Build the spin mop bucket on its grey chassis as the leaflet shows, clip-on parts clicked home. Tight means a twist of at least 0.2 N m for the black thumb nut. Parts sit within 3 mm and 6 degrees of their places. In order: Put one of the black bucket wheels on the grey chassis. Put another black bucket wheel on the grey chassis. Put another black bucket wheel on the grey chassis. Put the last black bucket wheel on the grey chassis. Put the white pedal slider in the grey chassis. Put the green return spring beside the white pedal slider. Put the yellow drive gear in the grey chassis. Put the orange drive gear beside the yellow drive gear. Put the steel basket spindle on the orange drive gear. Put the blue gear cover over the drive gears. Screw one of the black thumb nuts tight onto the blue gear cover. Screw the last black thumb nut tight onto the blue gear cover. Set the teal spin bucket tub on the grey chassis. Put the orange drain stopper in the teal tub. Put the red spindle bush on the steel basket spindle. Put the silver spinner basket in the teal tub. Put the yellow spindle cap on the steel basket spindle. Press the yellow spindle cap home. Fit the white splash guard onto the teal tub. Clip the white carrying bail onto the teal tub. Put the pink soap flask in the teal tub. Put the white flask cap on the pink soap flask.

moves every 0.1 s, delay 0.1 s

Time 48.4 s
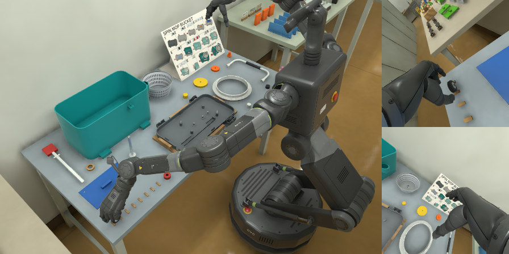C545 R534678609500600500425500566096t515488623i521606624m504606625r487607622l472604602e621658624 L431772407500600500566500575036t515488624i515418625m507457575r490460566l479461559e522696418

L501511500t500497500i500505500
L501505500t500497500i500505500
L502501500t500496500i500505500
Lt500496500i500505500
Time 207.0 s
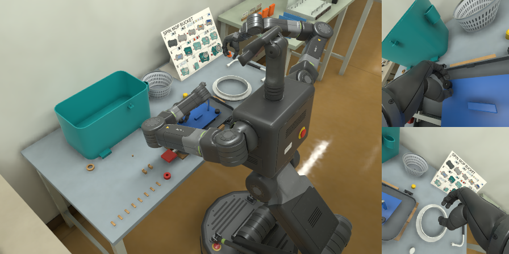C545 R552714592500600499431500573030t514524624i524570626m506569625r490540566l479539560e646680578 L491771536500600500597500477027t517475625i525432626m505434626r490460559l478460553e471720464

Lr500500504l501500502
Ll501500502
Lt500494500i500505500m500506500r500500503l501500503
Lt500493500i500506500
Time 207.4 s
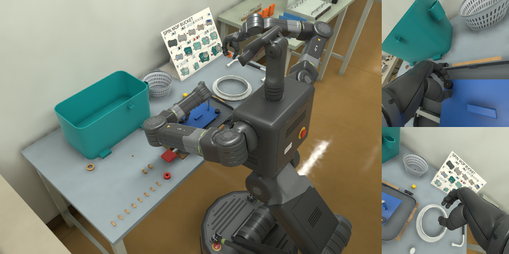C545 R551714591500600500431500573030t514524624i524570626m506569625r490540566l479539560e646680578 L491771535500600500598500481029t515476625i524431626m506431626r490460564l479461557e471719465

L500499499501500500500i500506500m500506500
Lt500499499i500506499m500506499
Lt500494498i499503499m500503498
Lt501482495i499507498m500507497r500500498l500500498
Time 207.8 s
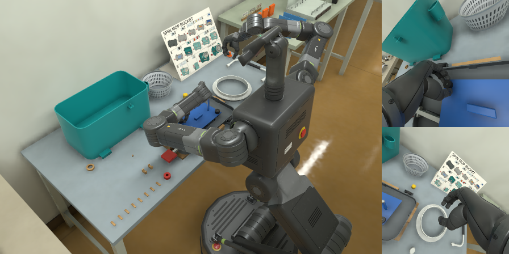C545 R551714591500600499431500573030t514524624i524570626m506569625r490540566l479539560e646680578 L491771536500600500598500481021t515473625i524437626m506437626r490459566l479461559e471719465

L501499499500508500500t503472490i498511496m500510495r500500497
L500498499500528500500t504469488i498514495m500512494l500500497
L499498500500546500500m500513494r500500497e476483468
L499498500500555500500t502471489r500500497l501499498
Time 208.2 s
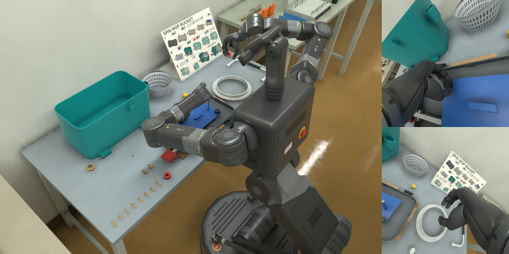C545 R552714591500600499431500573030t514524624i524570626m506569625r490540566l479539560e646680578 L491771536500600500594500466017t516470624i524437625m506438625r490459564l479461557e469718462

L500498500501557500500t500471489l501499498e476480460
L501498500501558499500t498471489m499511495r500500497l500499498
L502498500501554499500e486480472
L503498500500547500500t494472489i497515495r499500497l500500498e491474484
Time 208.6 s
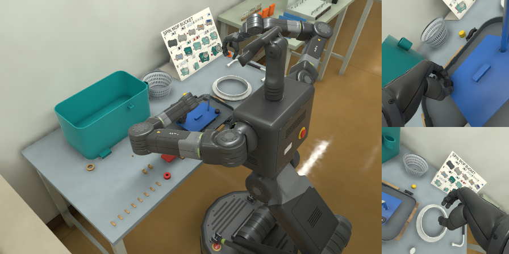C545 R551714591500600499431500573030t514524624i524570626m506569625r490540566l479539560e646680578 L490771535500600499543499410016t521470624i524437625m506440624r491459561l479460555e459710446

L503498499501542500500
L502498500501533500500t490473489i498517494m501508496r500499498l500499498
L502498500501519499500t487473489r500499498l500499498
Lt483474489m501505498
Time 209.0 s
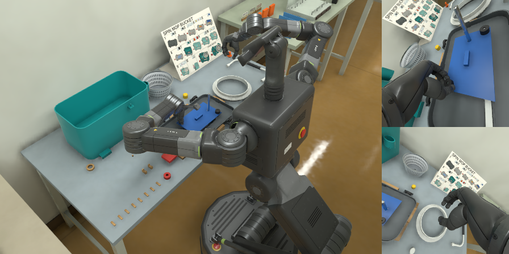C545 R551714591500600499431500573030t514524624i524570626m506569625r490540566l479539560e646680577 L490772535499600500487499401013t527468624i523435626m505443624r490459558l478459552e457702442

hold
Lt480473489r500498499
L503498499
Lt490480493i498512496m500503498r500499500
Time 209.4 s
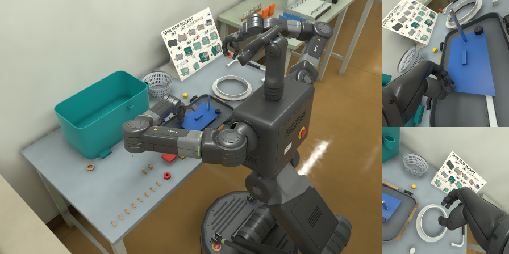C545 R551714591500600500431500573030t514524624i524570626m506569625r490540566l479539560e646680577 L490771536500600500482500402014t527468624i524436626m505443624r490458556l478458551e457701442

Lt496494498i499504499m500501499r500501500
L503498499500498500500t501500500i500499500m500499500
L503498499500483500500t500502500i500499500r500501500
L503499499500468500500t500502500i500498500m500498500
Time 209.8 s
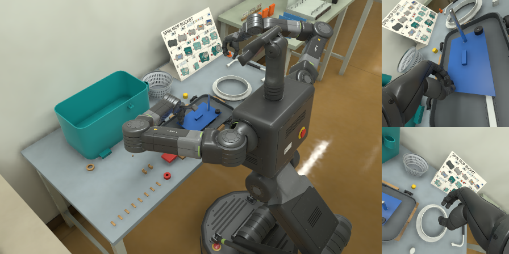C545 R551714591500600499431500573030t514524624i524570626m506569625r490540566l479539560e646680577 L490771536500600500483500401016t527469624i524435626m505443624r490458556l478458551e457701442

L502499499500457500500t500502500i500498500m500497500
L501499499500450500500t497505500i500495500m501491500r500501502l500501501
L500498500501445500500t493504500i500497499m501490500l500501504
L500499500501443501500t491503500i500499499m501491500r500501506l500501503e519519538
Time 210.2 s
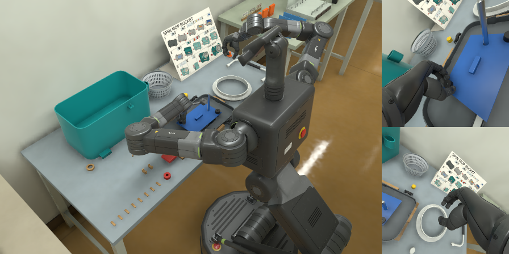C545 R551714591500600500431500573030t514524624i524570626m506569625r490540566l479539560e647680577 L491771535500600499535499406023t527473624i524432626m505437625r490459556l478459551e459708445

L499499500500443501500t492501500m501497501r500501504l501501505
L499498500500443501500t495500500l500500503
L500498499500452501500t497500500m500502500r500500502l500500503e525515535
L500498498500473501500
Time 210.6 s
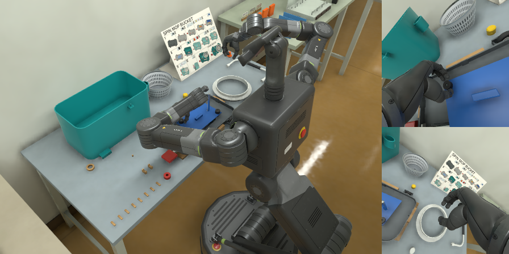C545 R551714592500600499431500573030t514524624i524570626m506569625r490540566l479539560e646680577 L491771536501600500591499458030t517476624i524431625m506430625r491460562l478460556e467716461

Lm500501500r500500502l500500502
L499499498500498501500r500500502
Lr500500502
Lt499498500i499501500m500502500r500500502l501501501
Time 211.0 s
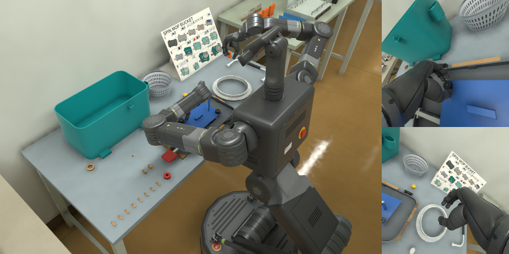C545 R551714591500600500431500573030t514524624i524570626m506569625r490540566l479539560e646680578 L491771536500600500598500481029t516476624i524431625m506431625r491460564l478460559e471718465

Lt499495500i499504500m500505500
Lm500505500
Lt500501500i500504500m500505500
Lt500501500i500504501m500505500
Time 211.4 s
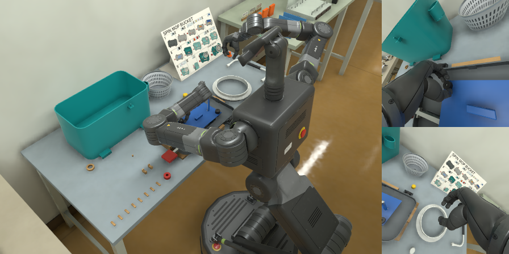C545 R551714591500600499431500573030t514524624i524570626m506569625r490540566l479539560e646680578 L491771536500600500598500481024t515474625i523434625m506435625r491460566l479461560e471718466

Lm500505500
Li500505500m500501500
Li500507499
Li500507499
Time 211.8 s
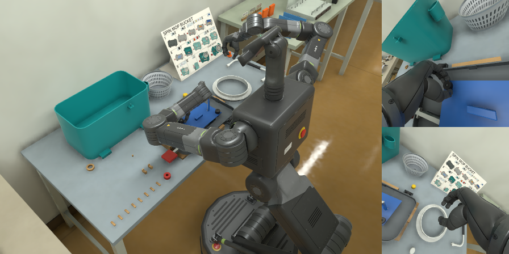C545 R551714591500600499431500573030t514524624i524570626m506569625r490540566l479539560e646680578 L491771536500600500598500481022t515475625i523438626m506439626r491460566l479461560e471718466

Lt500493498i500503499m500504498
Lt502480495i498508497m499510496r499499498l500500498
Lt503470490i497512495m499514494r500500497
Li498513495r500500497l501500497
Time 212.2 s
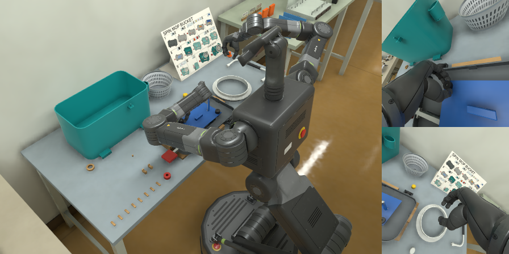C545 R551714591500600499431500573030t514524624i524570626m506569625r490540566l479539560e646680578 L491771536500600500598500481018t515473624i524441626m506440625r490460565l479461559e471718466

Li498514494r500500497
Lr500500497l501499497
Lr500500497
hold
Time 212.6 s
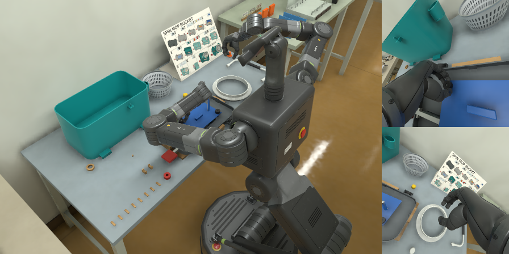C545 R551714591500600499431500573030t514524624i524570626m506569625r490540566l479539560e646680578 L491771536500600500598500481017t515472624i524441625m506440625r490460561l479460555e471718466

Lr500499497l500500498
hold
hold
L500498499501503500500r499499498l500499498
L500498499500520500500
